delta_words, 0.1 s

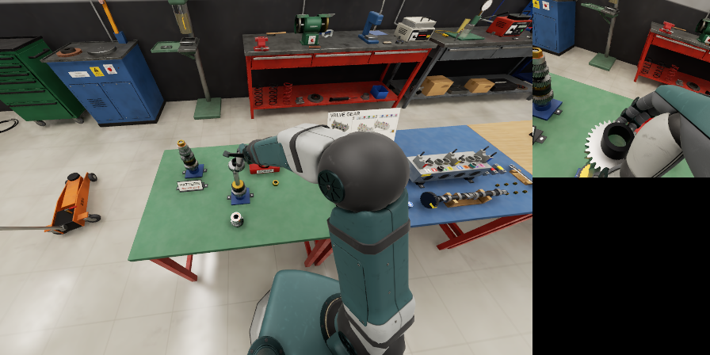R -123 562 514, -43 90 1, 3 0 100, 60, tips 15 8 125, 21 83 125, 4 82 125. Base. Camera 841, 0 79 62, 100 0 0

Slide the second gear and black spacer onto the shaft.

R left 14 down 9 away 14 tipaway 0 close 14t503534494i499478496m501486497 B500500500
